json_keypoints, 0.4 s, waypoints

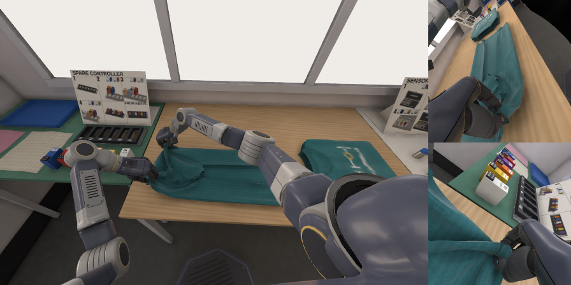R 642 36 849, 2 3 -100, 45 89 3, 1, tips 14 44 121, 16 60 125, 3 60 125, -13 56 122, -27 57 109. L 459 126 889, -1 -10 -100, 13 99 -10, 0, tips 14 -44 122, 16 -59 125, 4 -58 125, -13 -51 121, -28 -53 109. Base. Camera 108 -25 1455, 62 -21 -76, -32 -95 0
{"right": {"points": [639.8, 33.1, 969.3, 637.1, 27.0, 849.1, 646.4, 45.7, 849.7], "thumb": [13.6, 44.0, 121.4], "index": [16.3, 60.2, 124.9], "middle": [3.0, 59.7, 124.5], "ring": [-12.7, 55.9, 122.2], "little": [-27.4, 56.8, 109.1]}, "left": {"points": [460.5, 138.1, 1008.6, 460.3, 136.3, 888.2, 457.8, 116.6, 890.2], "thumb": [13.9, -43.7, 122.1], "index": [16.1, -58.7, 125.4], "middle": [3.8, -57.8, 125.0], "ring": [-12.7, -51.3, 121.1], "little": [-27.6, -53.2, 109.3]}, "base": [0.0, 0.0, 0.000]}

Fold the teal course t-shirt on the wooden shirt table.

{"right": {"points": [637.8, 28.8, 1005.7, 637.7, 27.4, 885.3, 647.0, 45.0, 886.7], "thumb": [19.9, 72.8, 105.3], "index": [19.7, 38.1, 116.3], "middle": [4.2, 49.6, 120.1], "ring": [-12.5, 54.6, 121.8], "little": [-27.2, 57.0, 109.1]}, "left": {"points": [460.6, 135.7, 1037.1, 460.5, 137.1, 916.7, 457.9, 117.3, 918.2], "thumb": [19.8, -74.6, 104.1], "index": [20.1, -35.7, 115.4], "middle": [4.6, -46.7, 119.9], "ring": [-12.7, -51.8, 121.6], "little": [-27.4, -54.1, 109.3]}, "base": [-0.2, 0.1, 0.001]}
